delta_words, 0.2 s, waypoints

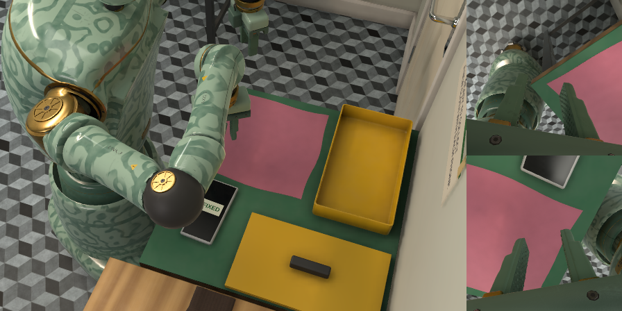R -28 935 709, 0 100 0, -97 0 -23, 37. L 33 920 970, 1 100 1, 38 1 -93, 37. Camera 1041, 0 82 57, 100 0 0

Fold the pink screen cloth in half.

R left 13 down 11 away 2 cw 15 L left 9 down 14 near 17 ccw 9
